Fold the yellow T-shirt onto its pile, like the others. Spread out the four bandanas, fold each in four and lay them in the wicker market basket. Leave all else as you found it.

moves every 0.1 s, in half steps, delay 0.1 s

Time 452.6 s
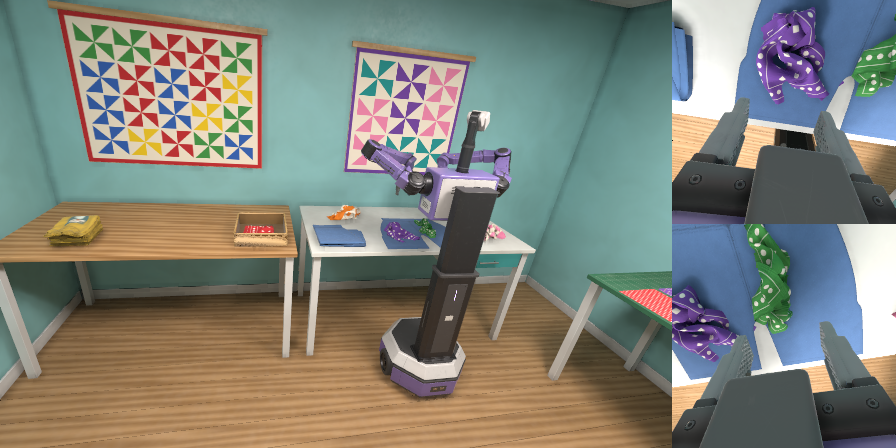C523 R686648772500600500598500519071e761574739 L621648740500600500598500519069e556574691

hold
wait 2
R502508500499502504497 L499508496498500499500
R505520497499504511495 L499516490
R509538496500508516500 L498530482496500499500
R511552495500510523497 L498540478494500500497
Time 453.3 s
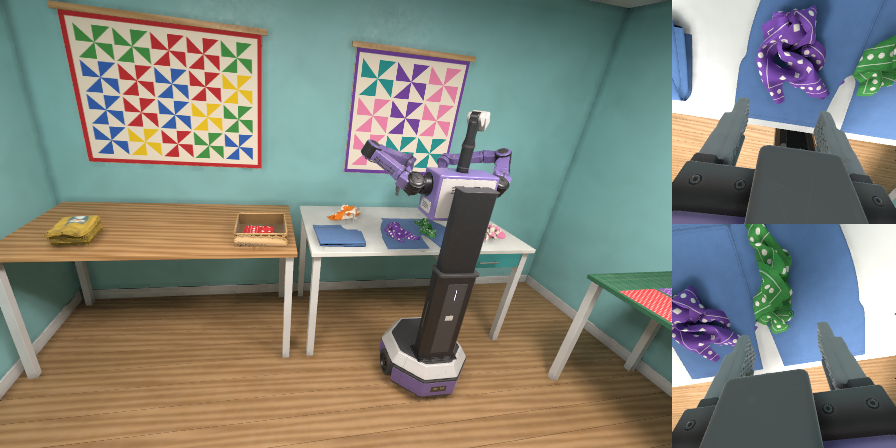C523 R686649772498600500598502518066e762576739 L621649739500600499598500519069e555574691

R513568493499514529500 L496554470491500498500
R514578490499516535496 L495564464489500499495
R516586490500518539500 L494568460489500499500
R516586492500518541497 L494570460489500499500
R518586491500518541500 L494568460489498497500
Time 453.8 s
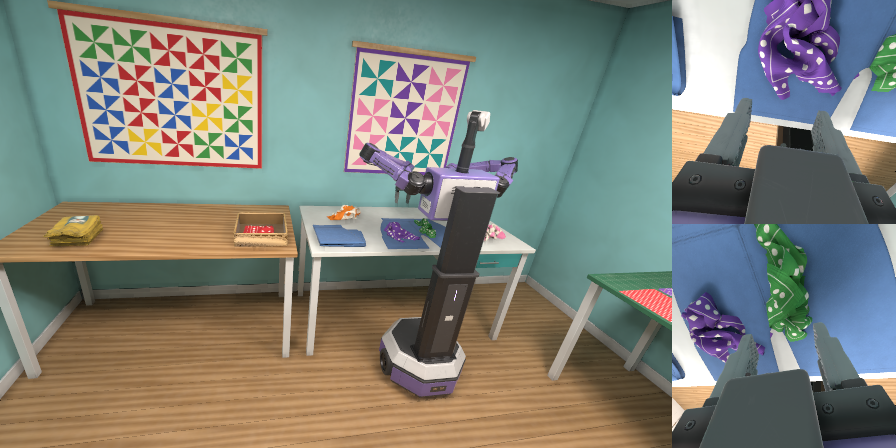C523 R689666771473596501596527507056e778592734 L620662732501600492598500519064e553580692

R518584491500518541497 L494570460489498497497
R518584491500518539500 L494570458489500497500
R516582492500518539500 L494568460489500499500
R515574494499516535500 L493560465489500499500
R513564495500514531496 L495552470491500498500
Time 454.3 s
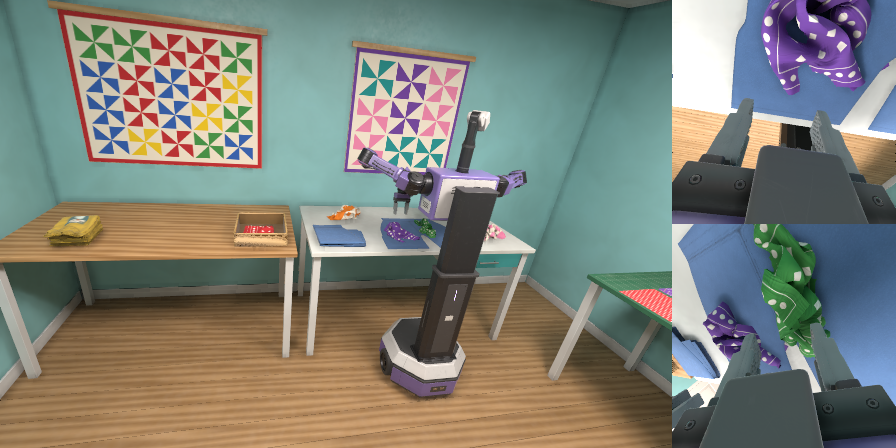C523 R692683769448585506585553495053e788603727 L619676724503599484598500519061e552586693

R512548497500512523500 L496540476
R508534498500510516500 L498530482496500499500
R504518499501506510500 L498516490
R502508500
hold
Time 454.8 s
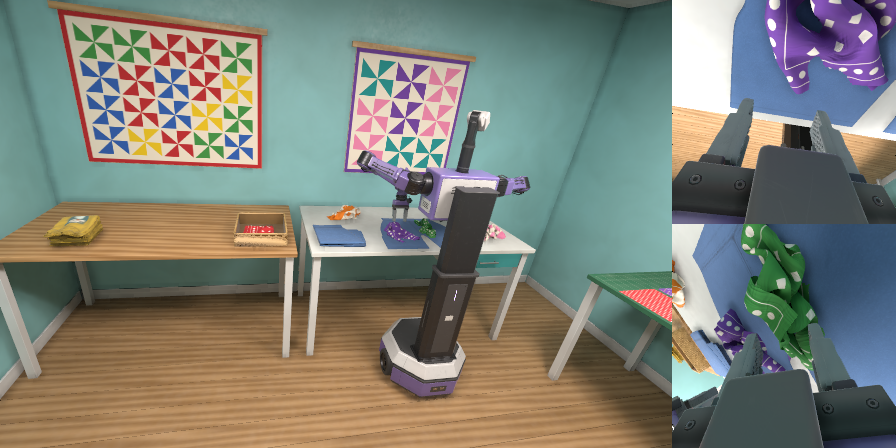C523 R695693768434575510574566488049e792610722 L618685718504598479598500519061e552589695

L500500500
hold
R500500500
R498502500 L501504498502496500500
R496504501 L505512495504490501497
R492506500 L508522492505482503500
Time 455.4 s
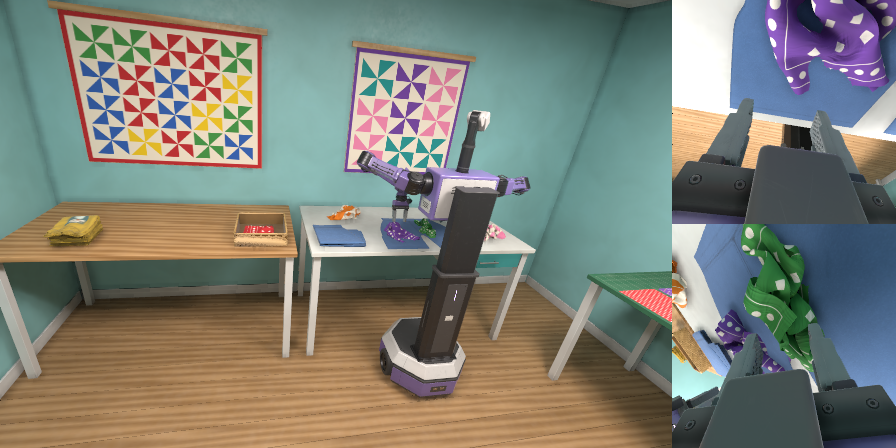C523 R695694768434574511573567488049e792611722 L618686718505598480598500520060e552590695

R490508501500500500497 L508530492507478504500
R486512502 L510540489510470506500
R484516502 L510548489512466505500
R480518501 L511554487514462505500
R478520502500502500500 L510558489514460505497
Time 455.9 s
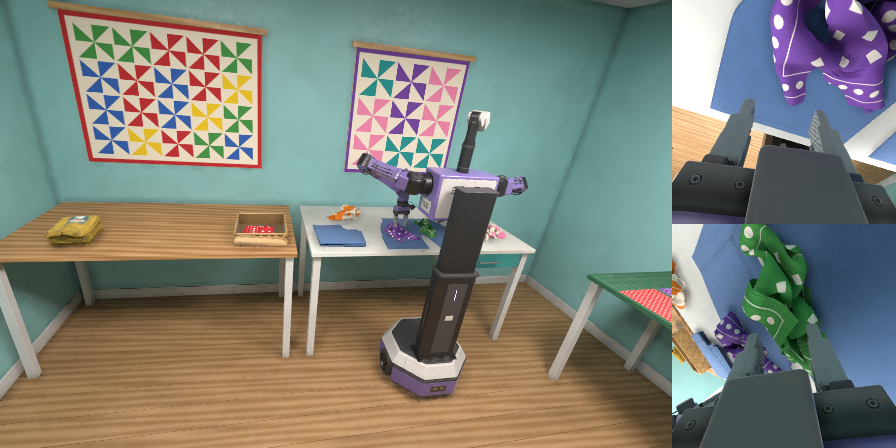C523 R691697769434574511573567488046e789612725 L620695716504599489590501543058e552595697

R478522503 L508558492514460505500
R478522503500502500497 L505560495512462505500e506548515
R478522503 L503558495510472506500
R480522503 L501554498507484504500
R482520502 L501546498507492502500
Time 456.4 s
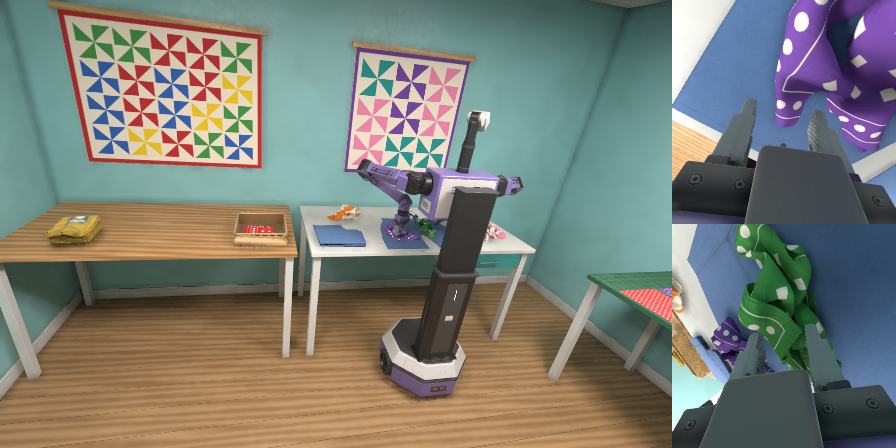C523 R687701769434574511573567487043e785613729 L621707715502600497578500563055e553603700

R486518502 L500538500505496503500
R488512503 L500530498
R492510502 L500522500502498501500
L500512500
hold
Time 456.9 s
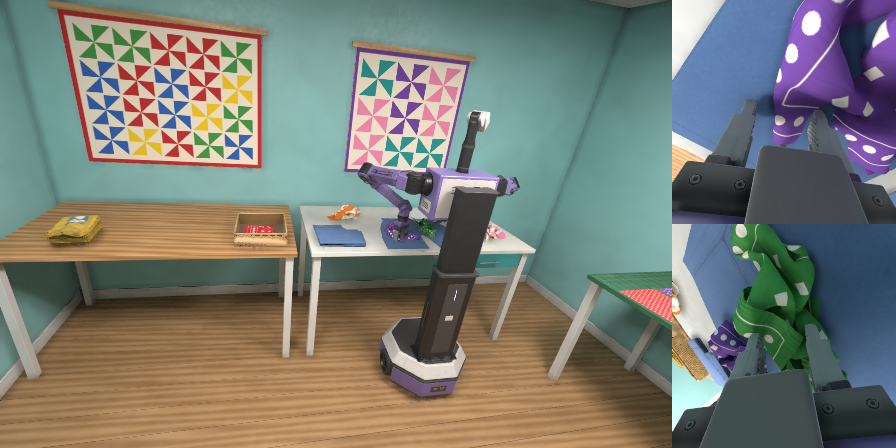C523 R684705770434574511573567487043e782615732 L621715715500600500576500565055e556608704

hold
hold
R500500500500500500489 L500500500500500500485
hold
hold
hold
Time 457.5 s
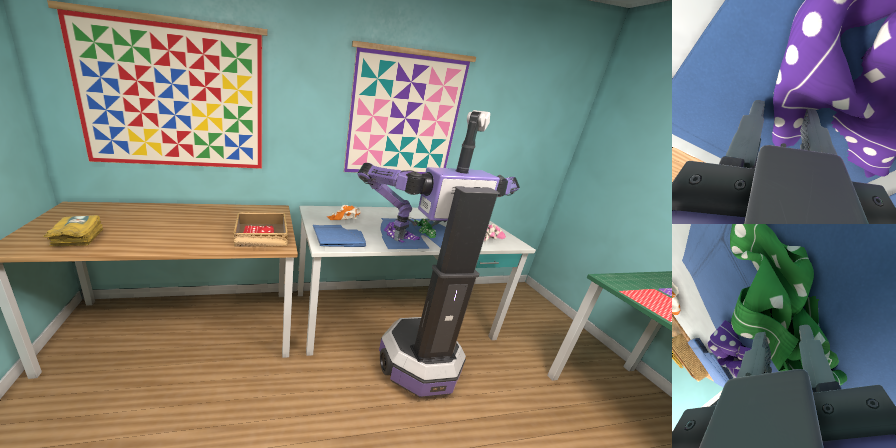C523 R684705770434574511573567487032e782615733 L621715715500600500576500565040e556608704

R500500498500500500489 L500498500500500500486
hold
hold
hold
R500498500500500500491 L500500500500500500486
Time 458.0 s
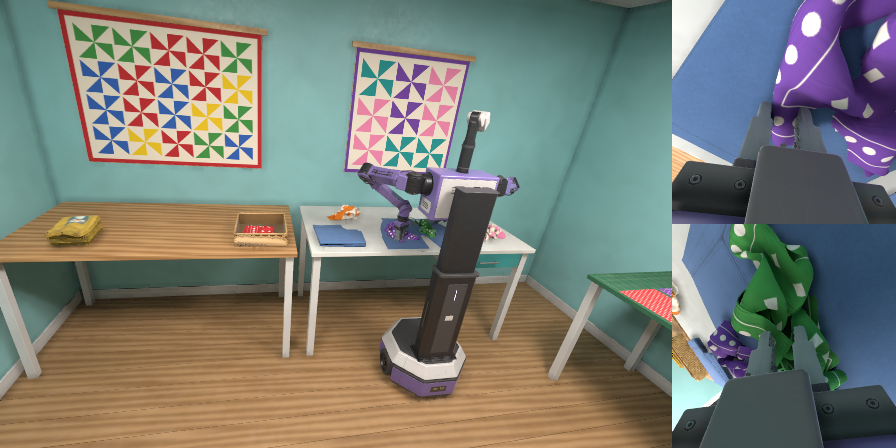C523 R684705770434574511573567487021e782615733 L621715715500600500576500565026e556608704

hold
hold
hold
R500500500500500500494 L500500500500500500494
R500500500500500500494 L500500500500500500494
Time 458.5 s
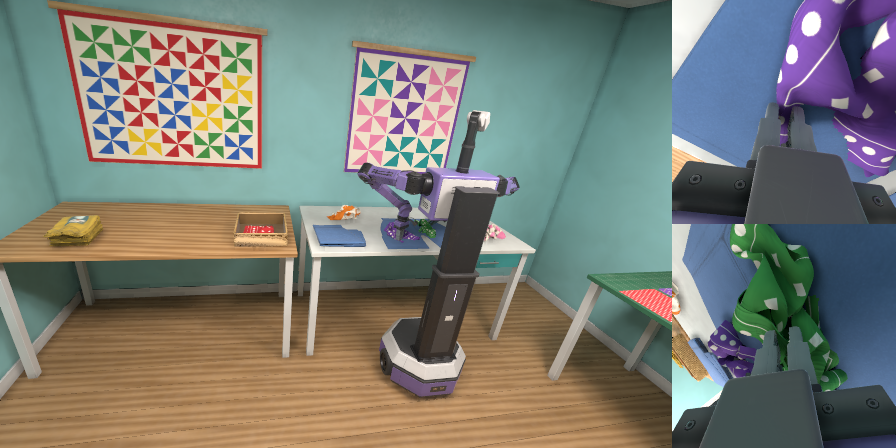C523 R684705770434574511573567487012e782615733 L621715715500600500576500565012e556608704

R500500500500500500495 L500500500500500500495
hold
hold
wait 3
R500496500500500498500 L499496502
R500490500499500496500 L499488504
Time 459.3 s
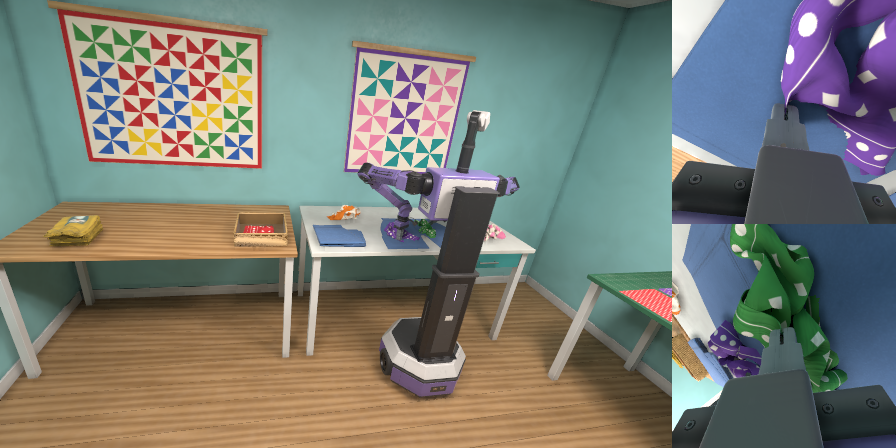C523 R684705770434574511573567487002e782615733 L621715715500600500576500565002e556608704

R498480500499502494500 L499480511498502499500
R496472501500502492500e500482502 L500472515
R496464501499504490500e502474501 L499464519498504499500
R496458501499504490500 L499456521498504499500
R496456501497504488500 L500452525498504499500
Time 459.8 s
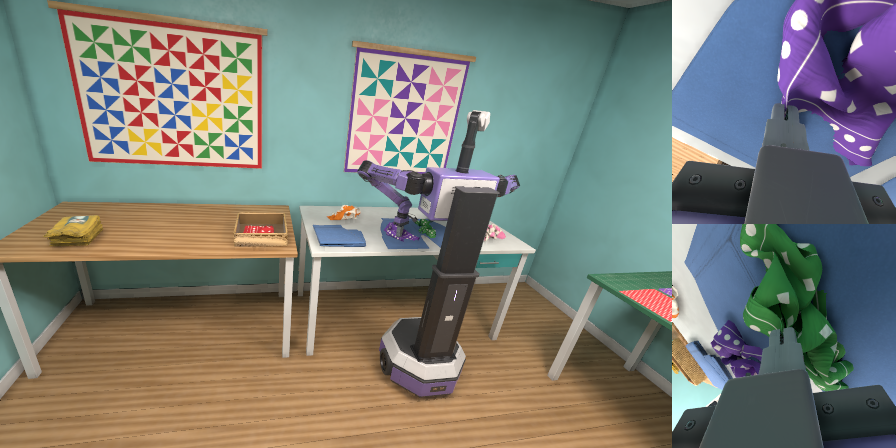C523 R684699770438578512576563485002e782612733 L621709718501600499577500564001e555605703

R494454500497504488500 L500450525498504499500
R494454500497504488500 L500452525498504499500
R494454500497504488500 L498452525497506497500
R496454501497504486500 L498452525e495476487
R496454501497504486500 L499450527498504499500e495478489
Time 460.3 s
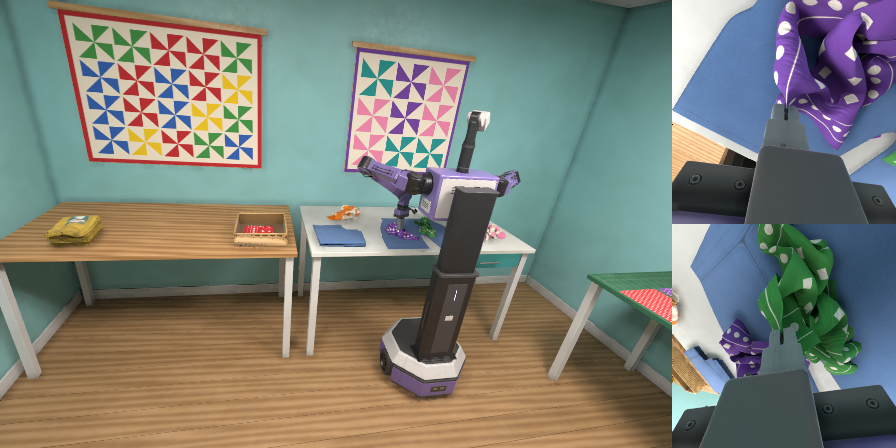C523 R683689770446583512581556482002e781605734 L621698723503600497579500562001e554598701

R496452499497506488500 L498452525496504499500e495484489
R494454500499504488500 L498454525496504499500e498480492
R496462499498504490500 L499462521498504499500
R496470501498502492500 L500468516500504498500
R498484500 L500482508
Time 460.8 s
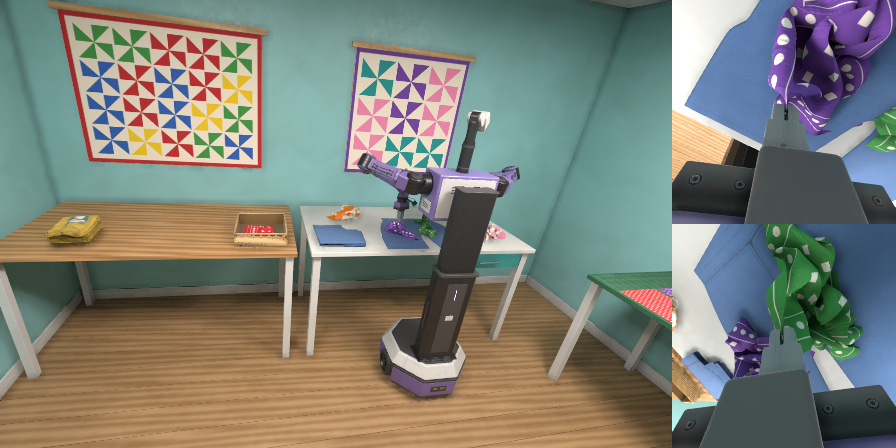C523 R682679770454588512585548478002e779598735 L621688729504600495581500559001e553593698

hold
R500498500
hold
hold
L500500500
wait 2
R500490498501500498500 L500488500500500502500
R499478496503500495500 L500476500502500501500
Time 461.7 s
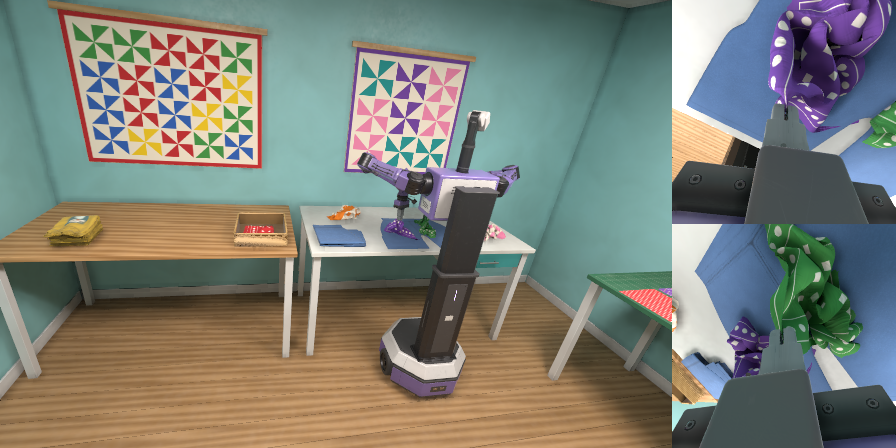C523 R681678770455588512585547478002e779597735 L620686729504600494581500559001e553592698

R499462494504500493500 L500458502505500503500
R499448490506500492500 L499446502507500504500
R501434487508498490500 L499428502508502508500
R501422487508498490500 L497414505511502510500
R503414489507498488500 L498406507511502510500
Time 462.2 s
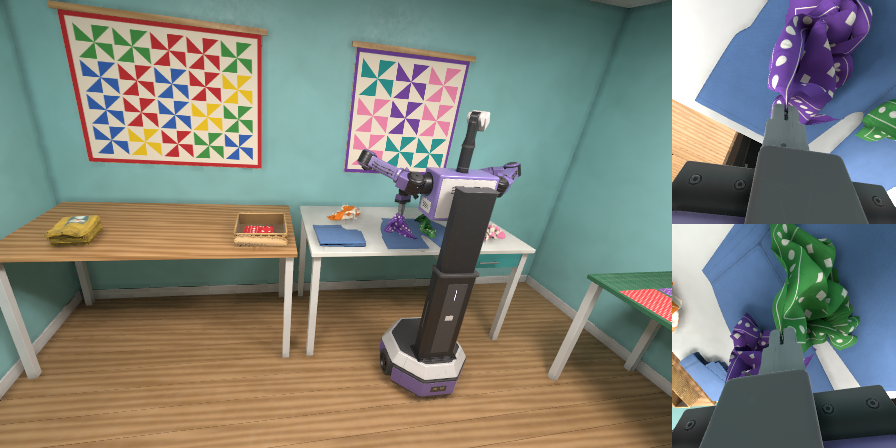C523 R681668769459590516588543480002e779593734 L620676730501600499581500558001e552587695

R504412491509498487500 L498404507513502509500
R502412491511498487500 L498404507513502509500
R502414493515498486500 L496404509517504510500
R505412497519498485500 L495404512520506514500
R508412498524496481500 L494404516525508516500
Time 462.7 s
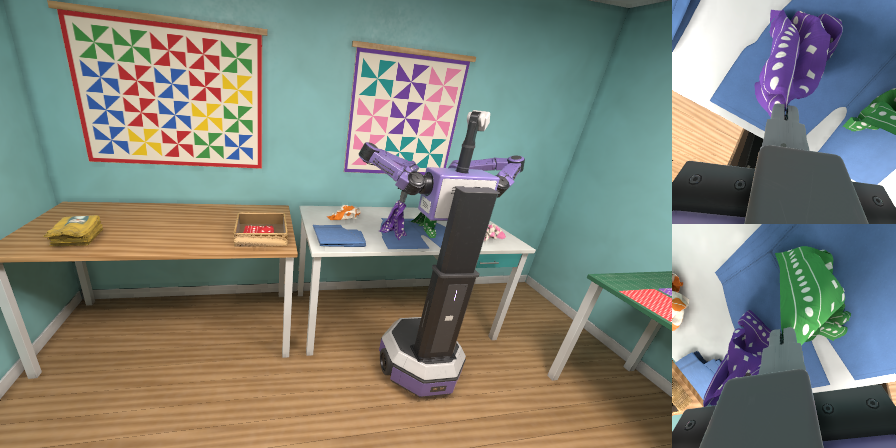C523 R682648767468592524592536485002e779582731 L620654732493599510582500557001e552577688

R510412499526496481500 L492404518527510518500
R513414501528496480500 L491404521529510517500
R513412503529496482500 L489404523529510517500
R513412503529498482500e496460474 L490404525529510517500e509468469
R513412503529498482500 L490404527530510519500
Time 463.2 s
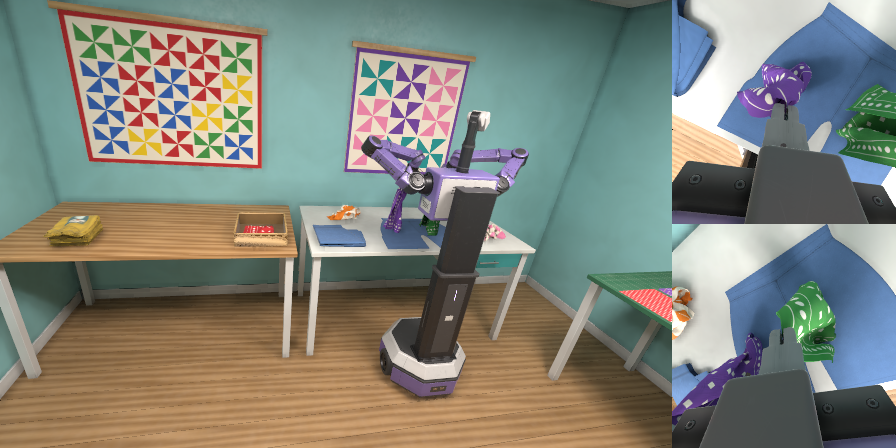C523 R685627767480588543597525494002e777569724 L617631736481592534587499550001e555566679

R514414505529498482500 L488402528530510519500
R514412507531496484500 L489402530531512517500
R514410507535496483500 L489402530533514514500e496492468
R512410505537494484500 L488402532534516514500e486510479
R512410505538494486500 L486402534534516514500e482520486
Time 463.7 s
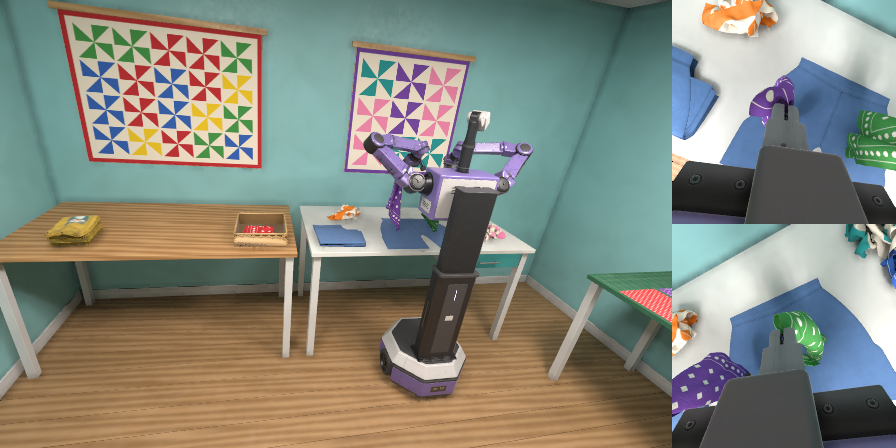C523 R688609768488578561599514501002e776563719 L616611742475580554591499542001e556562673

R512412505536494487500e505484472 L483404537535516516500e486518485
R512412507536496487500e507496486 L485406539534516514500e486516485
R512420507532498488500e505502497 L487416536532514512500e487516491
R510432506529498491500e505500495 L489428532527512510500e488516493
R507448504523498492500e504498493 L490446525521508509500
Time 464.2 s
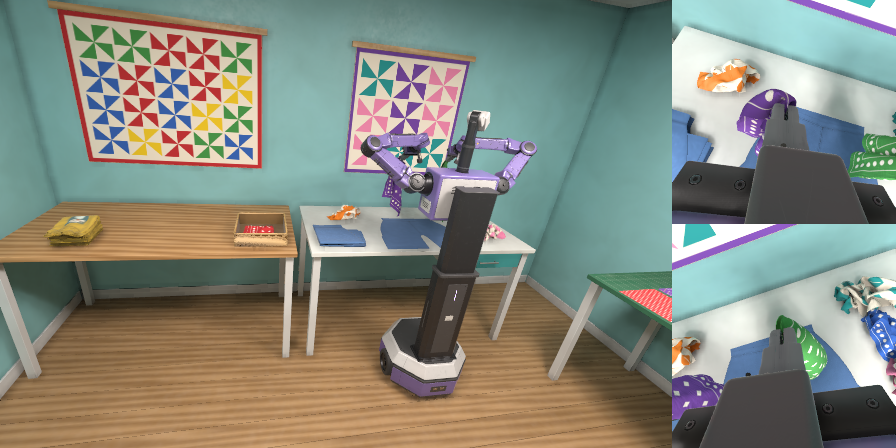C523 R691589769493559580600503507002e777559713 L612590751476560576595500530001e552567670

R505462503517498494500e504498493 L492458518516506506500
Re503500497 L496476509
R502490500 L499490504504502501500
R502498500 L500498500
hold
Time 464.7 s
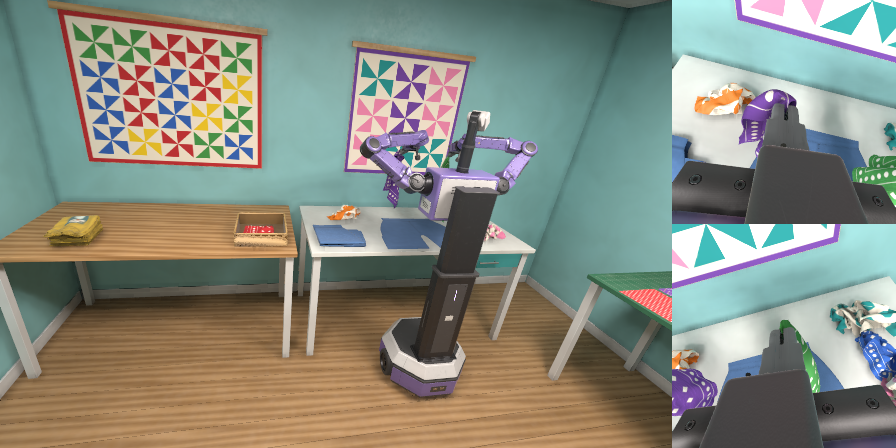C523 R691584769494553585600499508002e778559712 L611584753476553581596500528001e551567669

hold
hold
hold
hold
hold
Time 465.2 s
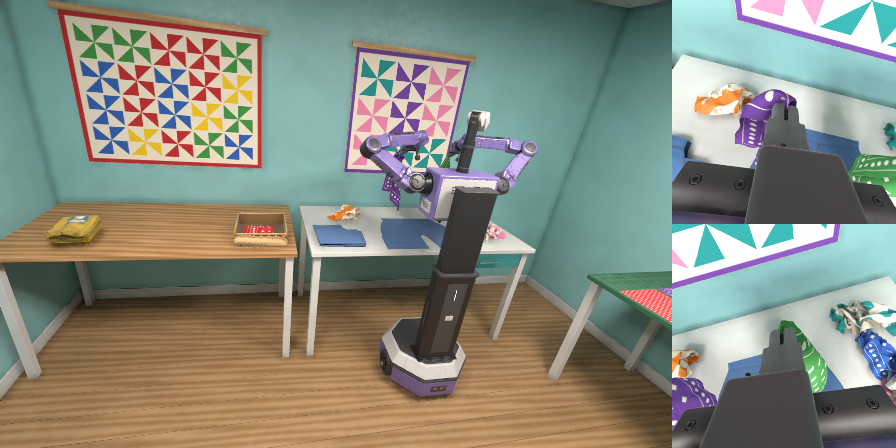C523 R691584769494553584600499508002e778559712 L611584753476554581596500528001e551567669

hold
B500500501
B498500506
B496500513
B493500521
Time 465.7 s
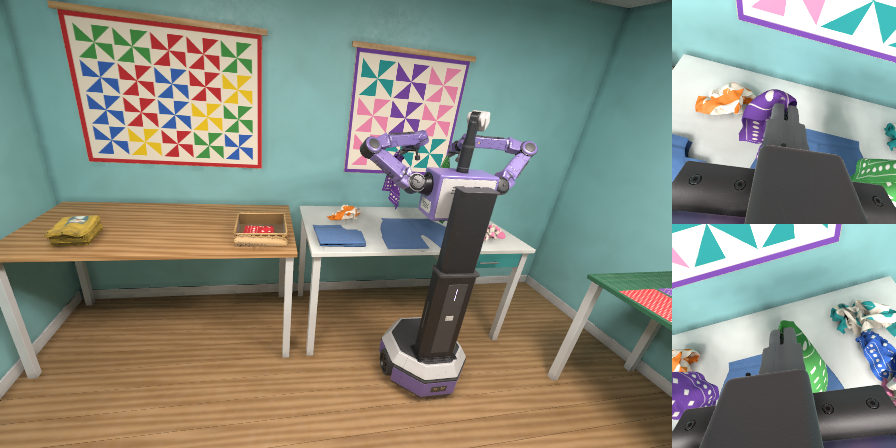C523 R690584769493553584600499509002e778559713 L610584752476554581596500529001e551567668

R497498497 B491500529
B488500536
B486499543
R500500498502498500500 B483499549
R500500498 L499498496 B482499555
